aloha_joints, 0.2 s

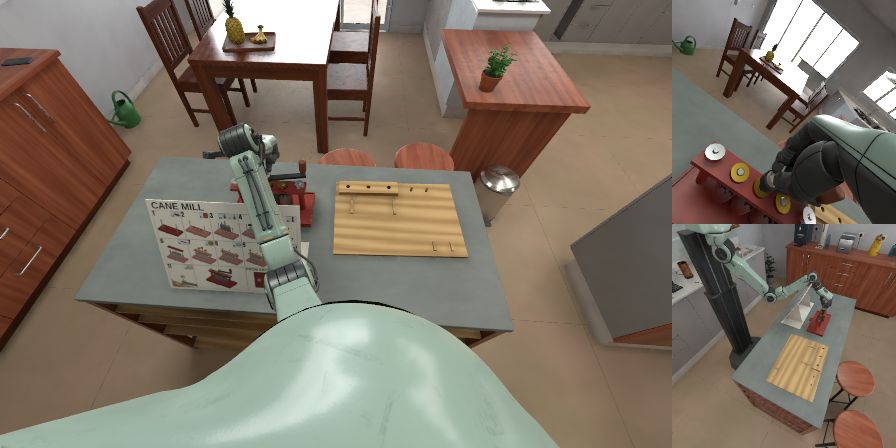R joints -34 35 89 -18 -86 23, 684 359 216, 7 1 -100, 99 12 7, 0, tips 20 49 147, 30 62 149, 8 62 149, -13 49 76. Torso joints 740. Base. Head 11 56. Camera 100 14 848, 55 11 -83, 19 -98 0
[-0.601, 0.603, 1.546, -0.307, -1.494, 0.397, 0.00, 0.020, 0.049, 0.147, 0.030, 0.062, 0.149, 0.008, 0.062, 0.149, -0.013, 0.049, 0.076, 0.740, 0.000, 0.000, 0.000, 0.191, 0.976]

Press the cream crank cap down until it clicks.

[-0.601, 0.603, 1.543, -0.307, -1.491, 0.398, 0.00, 0.020, 0.050, 0.147, 0.030, 0.062, 0.149, 0.008, 0.063, 0.149, -0.013, 0.049, 0.076, 0.740, 0.000, 0.000, 0.000, 0.190, 0.975]
